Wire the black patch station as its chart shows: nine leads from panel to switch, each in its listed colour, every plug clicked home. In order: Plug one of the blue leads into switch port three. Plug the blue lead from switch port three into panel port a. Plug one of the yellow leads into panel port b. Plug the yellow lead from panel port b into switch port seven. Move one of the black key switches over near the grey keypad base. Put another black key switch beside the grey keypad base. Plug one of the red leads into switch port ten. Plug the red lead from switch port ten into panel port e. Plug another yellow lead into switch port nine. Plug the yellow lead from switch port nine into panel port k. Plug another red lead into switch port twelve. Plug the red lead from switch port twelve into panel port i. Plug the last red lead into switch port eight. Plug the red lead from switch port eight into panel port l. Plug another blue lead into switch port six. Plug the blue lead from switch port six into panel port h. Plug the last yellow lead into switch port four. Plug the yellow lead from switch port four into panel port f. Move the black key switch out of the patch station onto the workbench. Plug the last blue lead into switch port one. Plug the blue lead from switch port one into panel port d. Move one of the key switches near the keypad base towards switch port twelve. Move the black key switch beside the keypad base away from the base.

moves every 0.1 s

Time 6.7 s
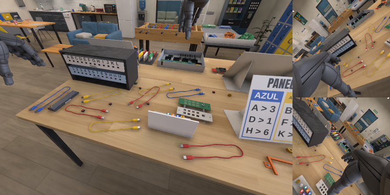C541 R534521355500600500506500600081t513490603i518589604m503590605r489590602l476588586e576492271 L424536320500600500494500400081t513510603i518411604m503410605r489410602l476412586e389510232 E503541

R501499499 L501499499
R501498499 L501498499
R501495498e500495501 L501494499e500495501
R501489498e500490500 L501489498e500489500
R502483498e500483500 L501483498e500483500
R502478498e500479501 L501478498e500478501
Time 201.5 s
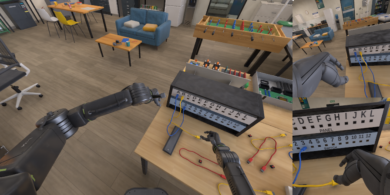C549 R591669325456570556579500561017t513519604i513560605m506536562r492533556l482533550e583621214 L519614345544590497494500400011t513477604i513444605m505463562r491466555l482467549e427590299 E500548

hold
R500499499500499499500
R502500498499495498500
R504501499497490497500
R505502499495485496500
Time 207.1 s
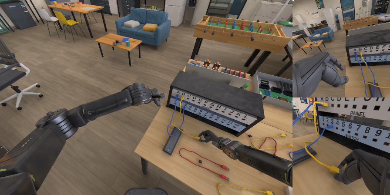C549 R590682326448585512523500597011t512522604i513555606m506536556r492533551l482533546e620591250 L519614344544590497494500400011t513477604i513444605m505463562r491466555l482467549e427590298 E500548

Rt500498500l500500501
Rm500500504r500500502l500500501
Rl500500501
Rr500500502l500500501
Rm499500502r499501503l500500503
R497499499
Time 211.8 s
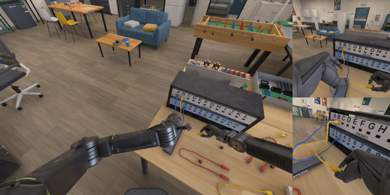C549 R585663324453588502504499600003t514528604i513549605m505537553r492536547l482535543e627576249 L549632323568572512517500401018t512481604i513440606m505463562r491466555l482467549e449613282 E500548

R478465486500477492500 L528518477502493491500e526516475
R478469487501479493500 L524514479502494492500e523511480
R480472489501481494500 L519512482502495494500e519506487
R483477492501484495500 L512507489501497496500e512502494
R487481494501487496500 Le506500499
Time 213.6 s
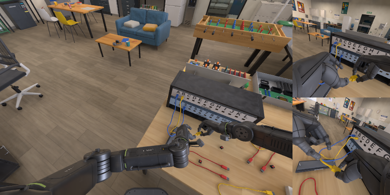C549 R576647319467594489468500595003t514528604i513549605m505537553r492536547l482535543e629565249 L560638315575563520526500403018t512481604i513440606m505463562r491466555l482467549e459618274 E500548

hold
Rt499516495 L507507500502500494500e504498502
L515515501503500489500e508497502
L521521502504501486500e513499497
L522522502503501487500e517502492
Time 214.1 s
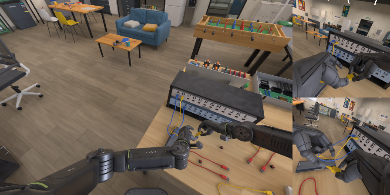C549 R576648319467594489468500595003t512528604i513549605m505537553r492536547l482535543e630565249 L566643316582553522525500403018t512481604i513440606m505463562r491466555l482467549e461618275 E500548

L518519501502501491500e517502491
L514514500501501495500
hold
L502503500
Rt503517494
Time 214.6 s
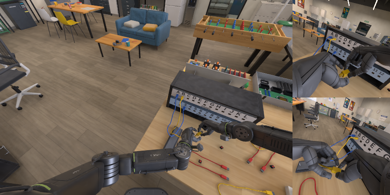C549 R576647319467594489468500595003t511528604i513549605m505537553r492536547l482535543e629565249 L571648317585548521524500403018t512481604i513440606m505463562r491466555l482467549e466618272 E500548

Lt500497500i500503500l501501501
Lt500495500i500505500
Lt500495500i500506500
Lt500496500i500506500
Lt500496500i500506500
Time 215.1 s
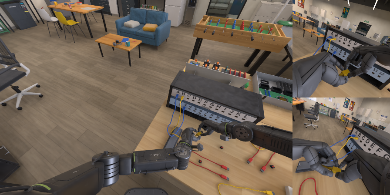C549 R576647319467594489468500595003t511528604i513549605m505537553r492536547l482535543e629565249 L571648317585548521524500403009t513476604i513446606m505463562r491466555l482468550e466618272 E500548

Li500506500
Lt500496500i500501499
Lt500499500i501505499
Lt500494498i501509497m500500499r500500499l500499499
Lt501492498i502512497m500500497r500500497l500500498
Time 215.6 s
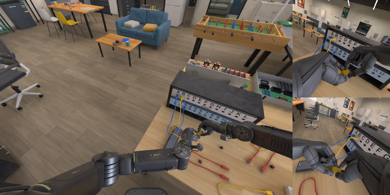C549 R576647319467594489468500595003t512528604i513549605m505537553r492536547l482535543e629565249 L571648317585548521524500403005t513474604i513450605m505463561r491466555l482467550e466618272 E500548

Ll501500498
Rt504517494i503484494 Lt500496499i501507498m500500497l501500498
Lt500494499i501507498m501500497r500500498l501500498
Lt500493498i501509497r500500498l500500498
Lt501491498i502510497m500500497r500500498l500500498
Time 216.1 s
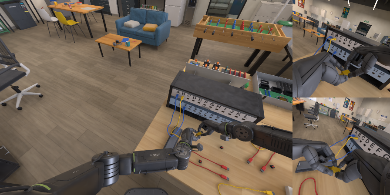C549 R576647319467594489468500595003t513527605i515548606m505537553r492536547l482535543e629565249 L571648317585548521524500403005t513474605i513451605m506463557r492466551l482467546e466618272 E500548

Lt501490497i502511497r500500498l500500498
Lt501489497i502512496m500500498r500500498
Lt500487496i502513495m500500498r500499498l500499498
hold
Lt500492497i501507497m500500501r500500501l500500501
Lt500501499i500497499m500499503r500500504l500500503
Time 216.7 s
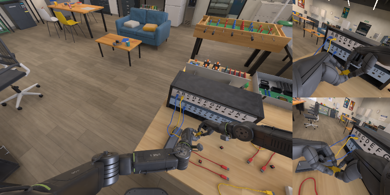C549 R576647319467594489468500595003t513527605i516548606m505537553r492536547l482535543e629565249 L571648317585548521524500403005t513474604i513451605m505462555r492466549l482467545e466618272 E500548

Lt500507500i500490500m500501504r500500503l500501506
Lt499508500i499489500m500500503r500500505
R498500498 Li500489500m500500502
Lt500503500i500491500m500500502r500500502
Li499492501r500500501l501500501
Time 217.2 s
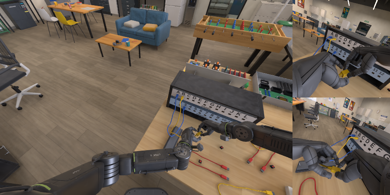C549 R576648319467594489468500595003t513528604i516549606m505537553r492536547l482535543e629565249 L571648317585548521524500403019t512482604i513438605m505463559r492466555l482467550e466618272 E500548

Rt504517494 L499499499i499499501m500501503
L495495498i500503500
L490489496
L482483495
L477479494i500501500
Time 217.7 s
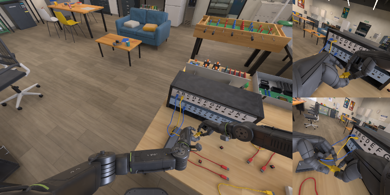C549 R576648319467594489468500595003t515528605i516549606m505537553r492536547l482535543e629565249 L567644316585548521524500403018t513482604i513439605m505464562r492466555l482467551e463619272 E500548

L481484495
Le491499504
L497497498
hold
hold
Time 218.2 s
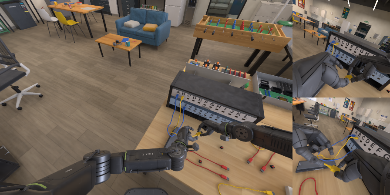C549 R576648319467594489468500595003t515528605i516549606m505537553r492536547l482535543e629565249 L564641315585548521524500403018t513482604i513440605m505464562r492466555l482467551e458619274 E500548

hold
hold
L503506500501501499500
L508513502501502498500
L513517503500503497500
L515517503500503498500
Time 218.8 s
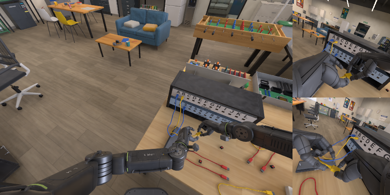C549 R576648319467594489468500595003t515528605i516549606m505537553r492536547l482535543e630565249 L567645316587546520522500403018t513482604i513440605m505464562r492466555l482467551e460619273 E500548

L513514502
L509510501
L504505500
L502501500
hold
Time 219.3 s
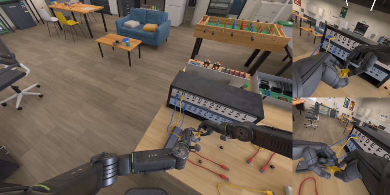C549 R576648319467594489468500595003t515528605i516549606m505537553r492536547l482535543e629565249 L571649317587545518521500402018t513482604i513440605m505464562r492466555l482467551e465619272 E500548

Lt500498500i500502500
L499499499t500496500i500504500
Li500504500
Lt500496500i500504500
Lt500497500i500505500
Lt500497500i500505500
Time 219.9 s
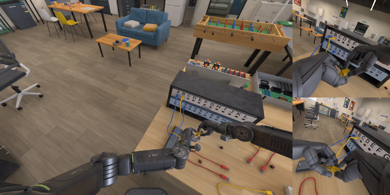C549 R576648319467594489468500595003t515528605i516549606m505537553r492536547l482535543e629565249 L571649317587545519521500402011t513477604i513444605m506464562r492466555l482467551e465619272 E500548

Lt500497500i500505500
Lt500497500i501506500
Lt500497500i501506500
Lt500497500
Lt500498500i500502499
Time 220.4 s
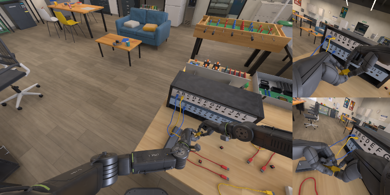C549 R576648319467594489468500595003t515528605i516549606m505537553r492536547l482535543e629565249 L571649317587545519521500402005t513474604i513448606m506464562r492466555l482467551e465619272 E500548

Lt500496499i501508498l500500499
Lt500491497i502513496m500500498r500500498l500500498
Lt501488496i503517495m500500497
Lr500500497l501500498
Lm500500497l501500498
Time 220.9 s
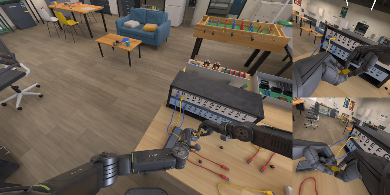C549 R576648319467594489468500595003t516527605i516548606m505537553r492536547l482535543e629565249 L571649317587545519521500402003t513472604i513450606m506463559r492466553l482467549e465619272 E500548

Lr500500498
Lm500500497r500500498l500500498
Lr500500498l500500498
hold
Lm500500498r500500498l500500498
hold
Rt500513495i500487495
Rt500505499i500496499 Lm500499498r500499499l500499499
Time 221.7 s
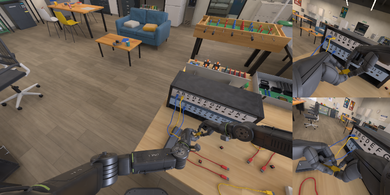C549 R576648319467594489468500595003t516527605i515548606m505537553r492536547l482535543e629565249 L571649317587545519521500402003t513472604i513450606m506463555r492467549l482467544e465619272 E500548

Rt500499500i500501500
Ri501502500
Rt501499499i501503500
Rt500499499i500504500 Lr499499499l500499499
Rt499496500i500509501m500500501r500499501l500500501
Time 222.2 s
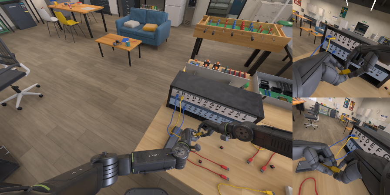C549 R576647319467594489468500595007t516523605i515549605m505537553r492536547l482535543e629565249 L571649317587545519521500402003t513472604i514450606m506462553r492465548l482466544e465619272 E500548

Rt498496500i499510501m500499505
Rt497498500i498511501m500500505r500498505l500498504 Lt501490497i502514495r500499499
R498500499500500499500t498501500i498503500m500500505r500499504l500499503 Lt501491498i502512496
R498499499i498499500m500500505l501499505 Lt501495499i501508497r500499500
R499496499t499502500r500500502 Lm500500502r500500502l500500501
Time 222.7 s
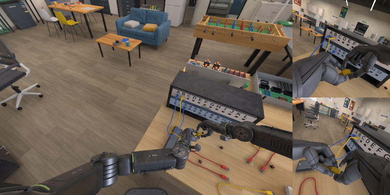C549 R576648319467594489468500595014t513521605i513558606m505537559r492534551l482534547e629565249 L571649317587545518521500402004t512473604i514451606m506462553r492464547l482465543e465619272 E500548

R501492500l501499502
R503487500m500500501r500500502l500500501 Lm500501502r500501502l501501502
R505482501r500500502l500500501
R507475501m500500501l500500501
R509468502r500500502
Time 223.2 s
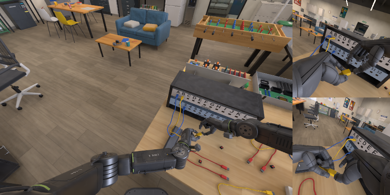C549 R578642320468594489468500595012t513522605i513557606m505536562r492534554l482533550e630562247 L571649317587545518521500402004t513474605i514451606m506463555r492465549l482466545e465619272 E500548

R511462503
R512460503
R508470502
hold
hold
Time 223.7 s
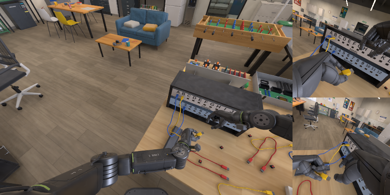C549 R582628321468594489468500595012t513522605i513557606m505536562r492534556l482533550e631556242 L571649317587545518521500402004t513474605i514451606m506463555r492465549l482466545e465619272 E500548

hold
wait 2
L498499499
L496499500 B500499498
L494499501500499499500 B499498497
L493499502e496499503 B499498496
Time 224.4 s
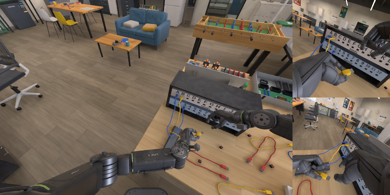C549 R583628321468594489468500595012t513522605i513557606m505536562r492534556l482533550e632556242 L570649317587545519521500402004t513474605i514451606m506463555r492465549l482466545e465619272 E500548

R499499499 L492499503e495499504 B499497495
L489499504501499500500e493499504 B499496493
L487500505500498500500e492500502 B499495492
L485500505500497500500e490501502 B498495491
L484499506 B498494490
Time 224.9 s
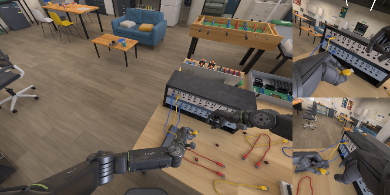C549 R582629321467594489468500595012t513522605i513557606m505536562r492534556l482533550e631556242 L566649319587545521523500403004t513474605i514451606m506463555r492465549l482466545e461619273 E500548

L482499506500497500500 B498493489
L480499507500497500500 B498492488
L478500508500497500500 B497492487
L476500509501497500500 B497491486
L474499509501496500500 B497491485
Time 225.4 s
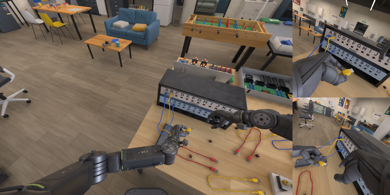C549 R582628321467594489468500595012t513522605i513557606m505536562r492534556l482533550e631556242 L557649323586545524527500404004t513474605i514451606m506463555r492465549l482466545e454620273 E500548

L473499509500496500500e481499502 B497490484
L471499510500496500500e479498502 B497490483
L469499510500496500500e478498502 B496489482
L468499510500495500500e478499500 B496489481
L467500509500495500500e477499499 B496488480
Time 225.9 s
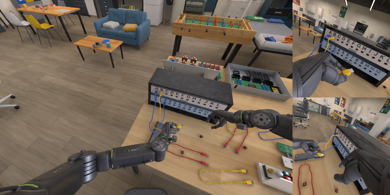C549 R583628321467594489468500595012t513522605i513557606m505536562r492534556l482533550e632556242 L545649328584545530533500406004t513474605i514451606m506463555r492465549l482466545e444619273 E500548

L465500509500495500500e476498498 B496488480
L464500509501495499500e475497497 B496487479
L462499509501494499500 B496487478
L461499509500494500500 B496486478
L460499509500494500500 B495486478
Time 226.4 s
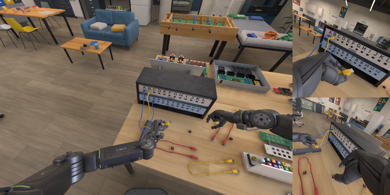C549 R583628321467594489468500595012t513522605i513557606m505536562r492534556l482533550e632556242 L529649333582545537541500409004t513474605i514451606m506463555r492465549l482466545e433618272 E500548

L459499508500494500500e473494496 B495486477
L459500507500494500500 B495486476
L457499507500494500500 B495485476
L456500507500494500500 B495485475
L456500505501494500500e472491492 B495485475
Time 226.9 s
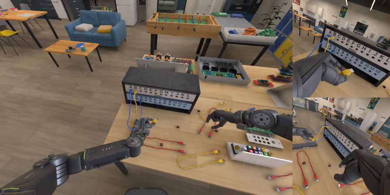C549 R583628321467594489468500595012t513522605i513557606m505536562r492534556l482533550e632556242 L511649337578545544549500413004t513474605i514451606m506463555r492465549l482466545e421616269 E500548

L456499505501494500500 B495485475
L455499504500494500500 B495485475
L455499503500494500500 B495485475
L455500502500494500500e475489489 B495484475
L455500501500494500500e475487489 B495484475
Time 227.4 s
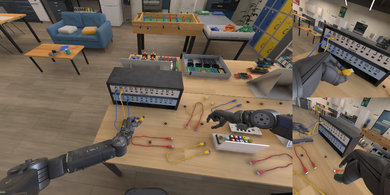C549 R583628321467594489468500595012t513522605i513557606m505536562r492534556l482533550e632556242 L491649339574545550557500418004t513474605i514451606m506463555r492465549l482466545e409611264 E500548

L455500501500493500500e476486489 B495485475
L455499500500493500500e477486488 B495485475
L455499499501494500500e478486487 B495485475
L455500498501494500500e479486487 B495485476
L456500498500494500500e481487485 B495486476
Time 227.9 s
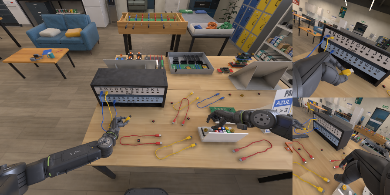C549 R583628321467594489468500595012t513522605i513557606m505536562r492534556l482533550e632556242 L471649340568545557564500423004t513474605i514451606m506463555r492465549l482466545e398605258 E500548

L457499497500494500500 B495486476
L459499496500494499500e485491480 B496486476
L460500495500494499500e487494476 B496486477
L461500495500494500500e490497473 B496486478
L461500495501494500500e492498472 B495486479
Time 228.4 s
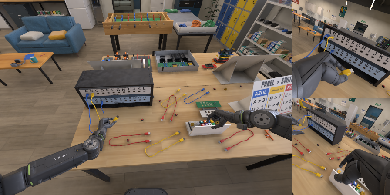C549 R583628321467594489468500595012t513522605i513557606m505536562r492534556l482533550e632556242 L453649339564545563571499429004t513474605i514451606m506463555r492465549l482466545e391600249 E500548

L462499493501495500500e494498472 B495487479
L463500493500495500500e495498473 B496488479
L464499493500495501500e497499474 B496488480
L466500494500495500500m500500501e498500475 B496489482
L468500493500495500500e499500476 B497489482
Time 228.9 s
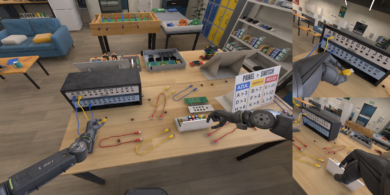C549 R583628321467594489468500595012t513522605i513557606m505536562r492534556l482533550e632556242 L437649337559545567576500434004t513474605i514451606m506463555r492465549l482466545e389599238 E500548

L470500492500495500500e500500478 B497490483
L471500492501495500500e501500479 B497490484
L473500493501496500500e502500481 B497491485
L474500492500496500500e502500483 B497491485
L476499493500496500500e502500484 B497492486
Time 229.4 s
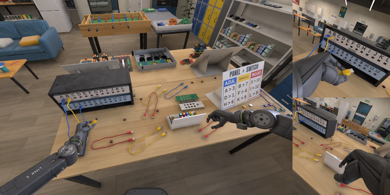C549 R583628321467594489468500595012t513522605i513557606m505536562r492534556l482533550e632556242 L425649334554545571579500439004t513474605i514451606m506463556r492465549l482466545e389599229 E500548

L478500493e502500486 B498492488
L480499494500497500500e502500487 B498493489
L482500494500497500500 B498494490
L484500494 B498495491
L486500494501498500500 B499495492
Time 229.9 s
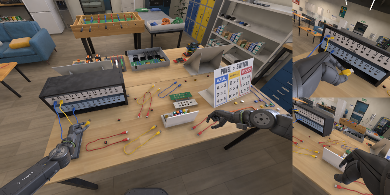C549 R583628321467594489468500595012t513522605i513557606m505536562r492534556l482533550e632557242 L416649332551545573582500443004t513474605i514451606m506463556r492465549l482466545e389599223 E500548

L488500495501498500500 B499496493
L490500496500498500500 B499497495
L492499497 B499497496
L494499498500499500500 B499498497
L496499498
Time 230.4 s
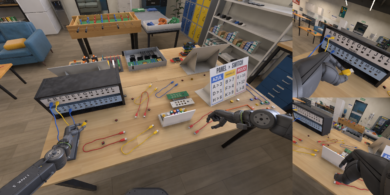C549 R583628321468594489468500595012t513522605i513557606m505536562r492534556l482533550e632556243 L412649330550545574583500445004t513474605i514451606m506463556r492465549l482466545e390598221 E500548

hold
hold
hold
hold
hold
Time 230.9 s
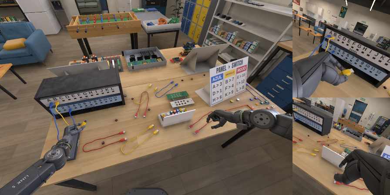C549 R583628321468594489468500595012t513522605i513557606m505536562r492534556l482533550e632556242 L411649330549545574583500445004t513474605i514451606m506463556r492465549l482466545e390598220 E500548

L500500503499496501500e502504504
L500501508497491502500e506510508
L500503514495485503500e512518513
L501504518492481504500e521528516
L501505522490477504500e531536523
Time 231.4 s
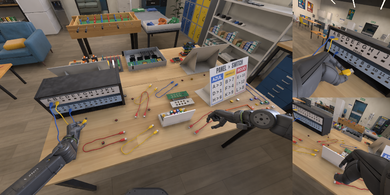C549 R583628321468594489468500595012t513522605i513557606m505536562r492534556l482533550e632556243 L411650336533551579592500461004t513474605i514451606m506463556r492465549l482466545e394604224 E500548

L502506526488473504500e537538533
L502507529487471503500t501492498i501509497e541536545
L502507531486470502500t501491498i501510497m500500499e546533553
L501507532487470500500t501489497i502512496m500499498r500499499l500499499e556530557
L501507533487471499500t501488497i502513496m500500498r500499498e565525559
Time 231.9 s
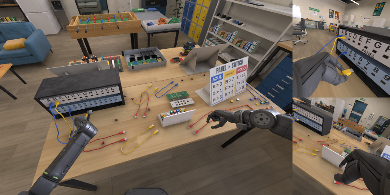C549 R583628321468594489468500595012t513522605i513557606m505536562r492534556l482533550e632556242 L410654349497567574600500504004t512473605i514451606m506463555r492465549l482466544e412619242 E500548

L500509533488473499500t501487496i502514495m500499498e567516561
L499510532489476498500l500499499e561504561
L497513530492482499500t502486496i502514495e544494555
L496514528495489499500m500500499r500500499
L494513523498494500500
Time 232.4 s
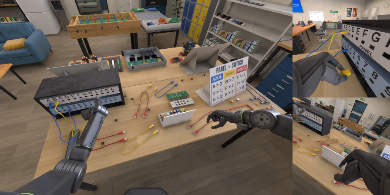C549 R583628321468594489468500595012t513522605i513557606m505536562r492534556l482533550e631556242 L408660363479577561595500532004t512473605i514452606m506462553r492464547l482465543e435621266 E500548

L494510517
L495506509
Lt501490497i501511496
Lt501493498i501508497m500500501r500500501l500501500
Lm500501502l500501501
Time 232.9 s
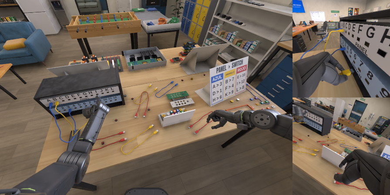C549 R583628321468594489468500595012t513522605i513557606m505536562r492534556l482533550e632556242 L407662366478577560594500534004t512474605i514451606m506462553r492464548l482465543e437618273 E500548

Lr500501502
Lm500501502l501501501
hold
hold
L499500498
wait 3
L499499502502502500500
